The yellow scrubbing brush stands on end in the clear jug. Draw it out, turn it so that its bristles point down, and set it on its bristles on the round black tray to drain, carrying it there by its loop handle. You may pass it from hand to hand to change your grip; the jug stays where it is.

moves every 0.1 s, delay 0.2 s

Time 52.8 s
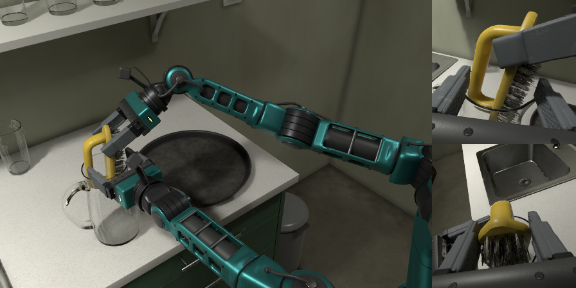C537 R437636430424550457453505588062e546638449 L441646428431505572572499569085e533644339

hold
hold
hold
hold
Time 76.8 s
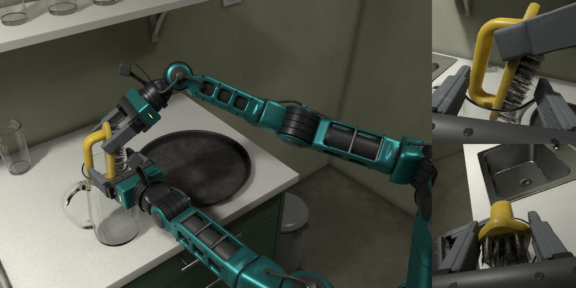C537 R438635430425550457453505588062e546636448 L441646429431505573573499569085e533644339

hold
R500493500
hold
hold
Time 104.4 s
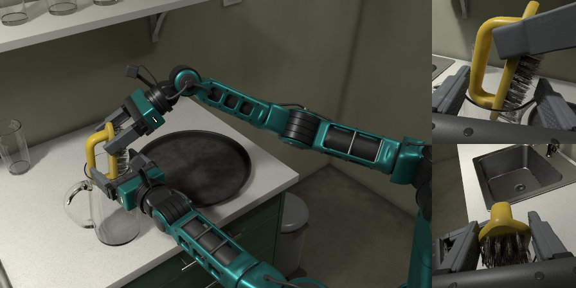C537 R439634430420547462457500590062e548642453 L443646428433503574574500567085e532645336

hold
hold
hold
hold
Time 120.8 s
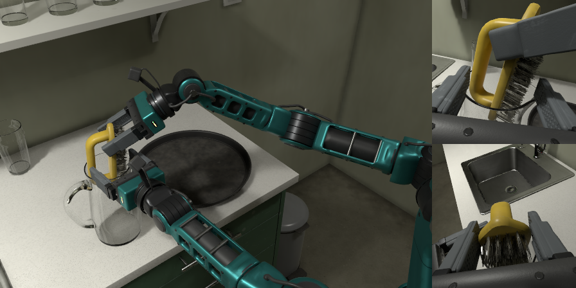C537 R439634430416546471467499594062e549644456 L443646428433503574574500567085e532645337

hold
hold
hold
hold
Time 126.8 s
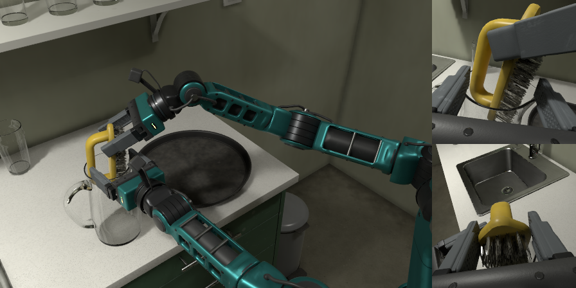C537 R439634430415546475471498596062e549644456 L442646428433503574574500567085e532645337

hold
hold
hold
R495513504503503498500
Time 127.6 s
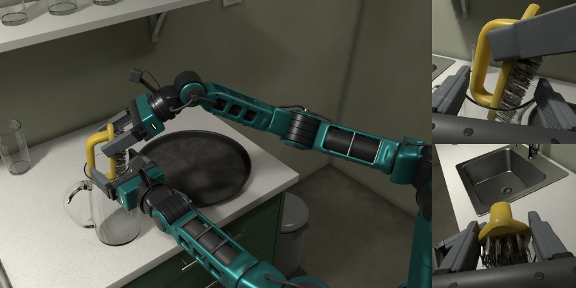C537 R439634430415546475471498596062e549644456 L442646428433503574574500567085e532645337

hold
hold
hold
hold
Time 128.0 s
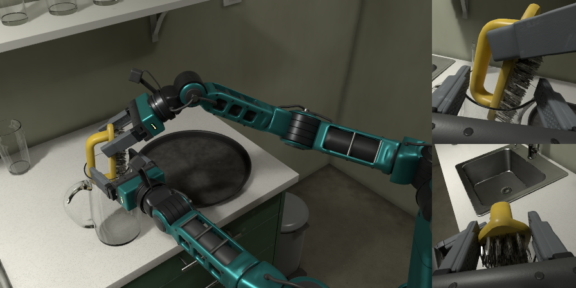C537 R439634430414546475472498596062e549644456 L442646428433503574574500567085e532645337

hold
hold
hold
hold
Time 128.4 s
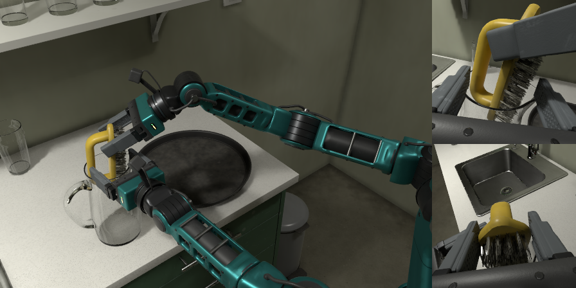C537 R439634430414546476472498596062e549644456 L442646428433503574574500567085e532645337

hold
R496513504502503498500
hold
hold
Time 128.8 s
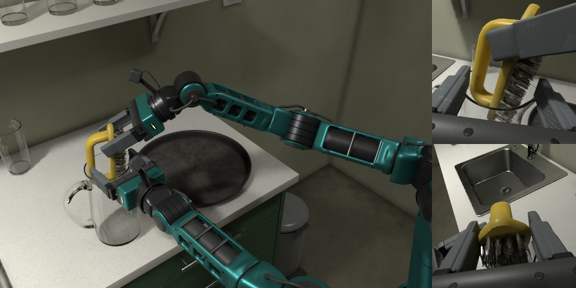C537 R439634430414546476472498596062e549645456 L442646428433503574574500567085e532645337

R495513504
hold
hold
hold
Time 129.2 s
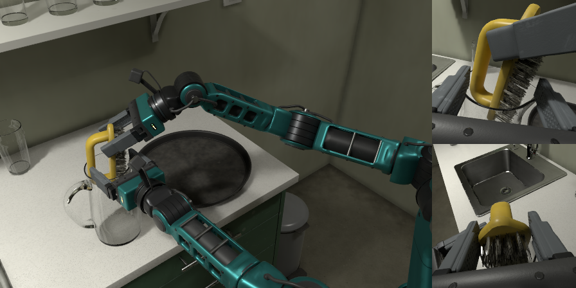C537 R439634430414546476473498596062e549645456 L442646428433504574574500567085e532645337

hold
hold
hold
hold
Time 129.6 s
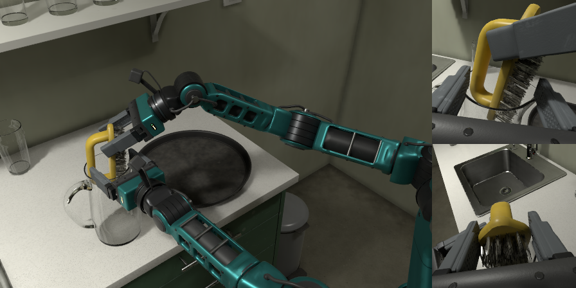C537 R439634430414546477473498596062e549645456 L442646428433503574574500567085e532645337

hold
hold
hold
R496513504502503498500
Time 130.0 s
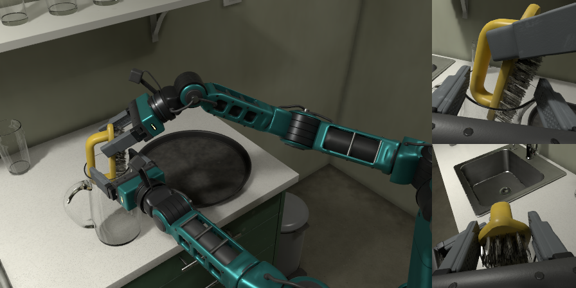C537 R439634430414546477473498596062e549645456 L442646428433503574574500567085e532645337

hold
hold
R495513504
hold
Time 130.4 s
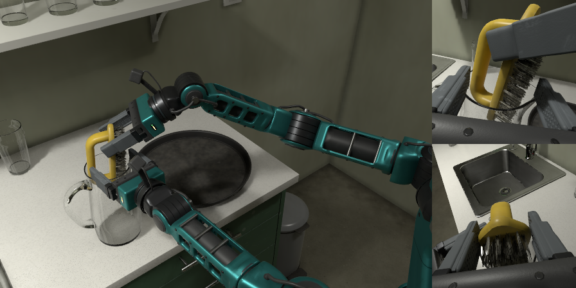C537 R439634430414545477474498596062e549645456 L442646428433504574574500567085e532645337

hold
hold
hold
hold
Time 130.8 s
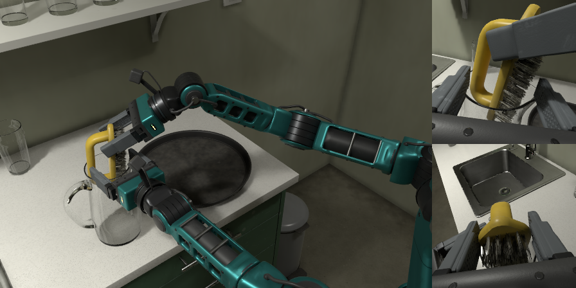C537 R439634430414545477474498597062e549645456 L442646428433503574574500567085e532645337

hold
hold
hold
hold
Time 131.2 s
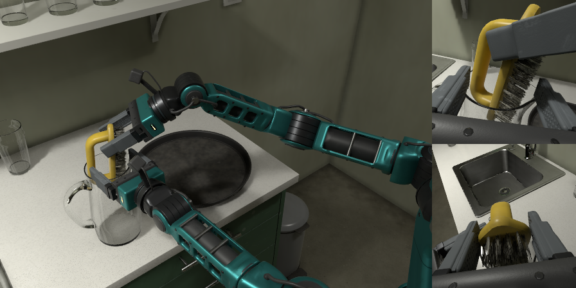C537 R439634430414545478474498597062e549645456 L442646428433503574574500567085e532645337

R496513504503503498500
hold
hold
R495513504
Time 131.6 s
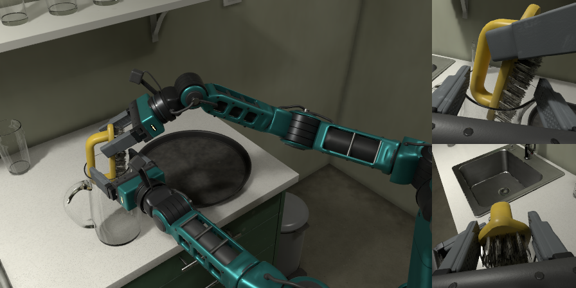C537 R439634430414545478475498597062e549645456 L442646428433504574574500567085e532645337

hold
hold
hold
hold
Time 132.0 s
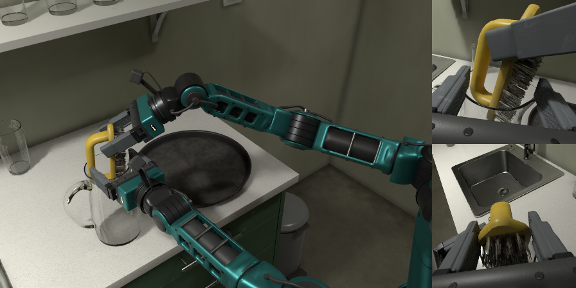C537 R439634430413545479475498597062e549645456 L442646428433504574574500567085e532645337

hold
hold
R496513504502502497500
hold
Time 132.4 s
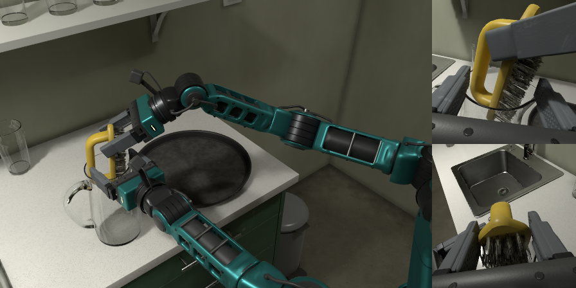C537 R439634430413545479475498597062e549645456 L442646428433503574574500567085e532645337

hold
hold
hold
R496513504502503497500
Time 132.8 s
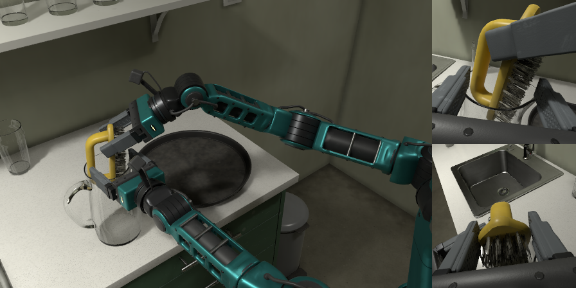C537 R439635430413545479476498597062e549645456 L442646428433503574574500567085e532645337

hold
hold
hold
hold
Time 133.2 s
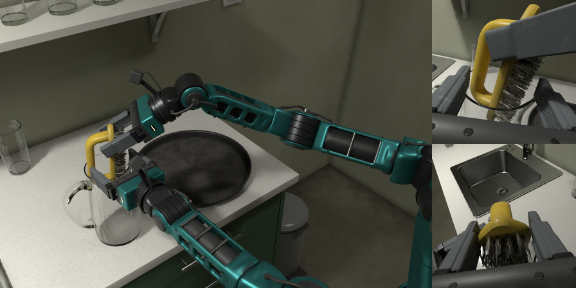C537 R439635430413545479476498597062e549645456 L442646428433503574574500567085e532645337

hold
hold
R496512504
hold
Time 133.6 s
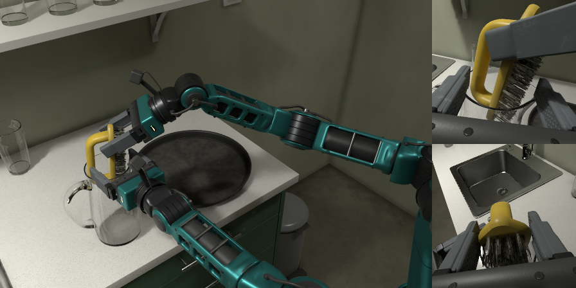C537 R439635430413545480476498597062e549645456 L442646428433503574574500567085e532645337

hold
hold
R496512504502503498500
hold
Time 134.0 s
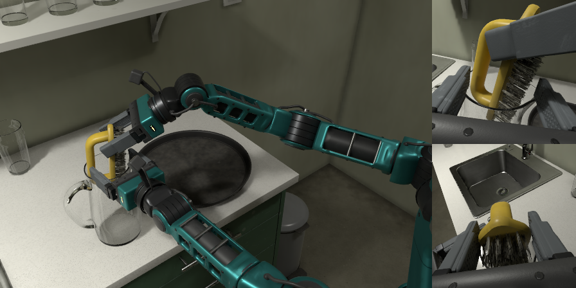C537 R439635430413546480477498597062e549645456 L442646428433503574574500567085e532645337

hold
hold
hold
hold
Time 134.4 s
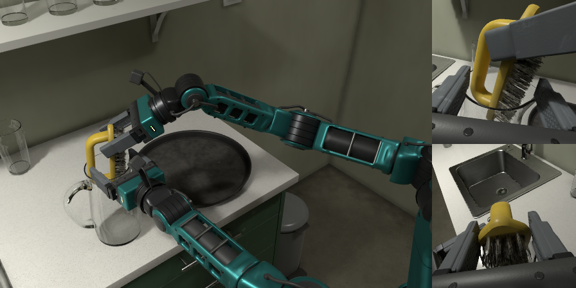C537 R439635430413545481477498597062e549645456 L442646428433504574574500567085e532645337

hold
hold
hold
hold
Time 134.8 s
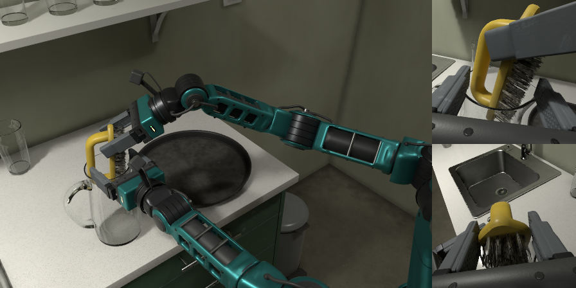C537 R439635430413545481477498597062e549645456 L442646428433503574574500567085e532645337

hold
R496512504502503498500
hold
hold
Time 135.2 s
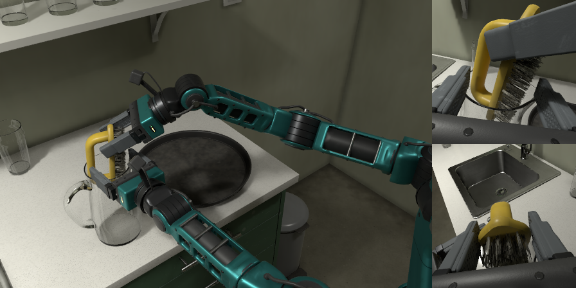C537 R439635430413545482478498598062e549645456 L442646428433503574574500567085e532645337

hold
hold
hold
hold
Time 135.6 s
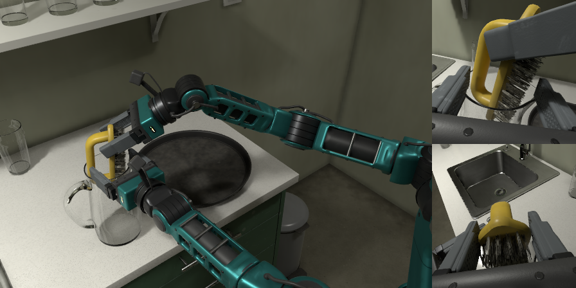C537 R439635430413545482479498598062e549645456 L442646428433503574574500567085e532645337

hold
hold
L497528502
R496512504501503497500
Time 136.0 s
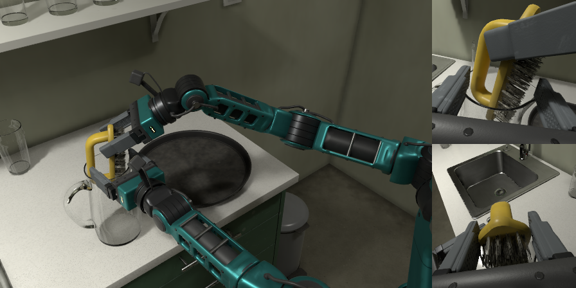C537 R439635430413545482479498598062e549645456 L442646428433503574574500568085e532645337

hold
hold
hold
hold
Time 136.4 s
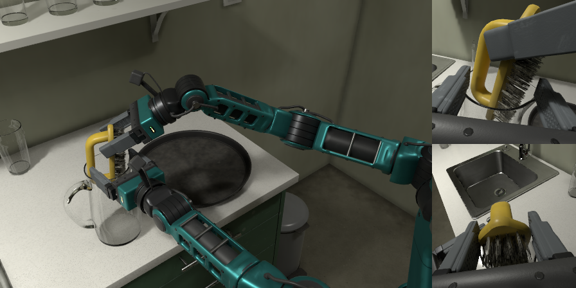C537 R439635430413545483479498598062e549645456 L442646428433503574574500567085e532645337

hold
hold
hold
hold
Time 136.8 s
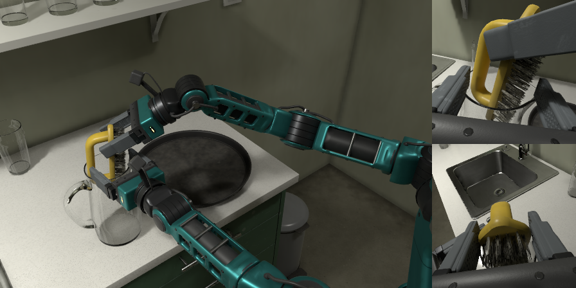C537 R439635430413545483480498598062e549645456 L442646428433503574574500567085e532645337

hold
R497508503
R498504502
R499501502
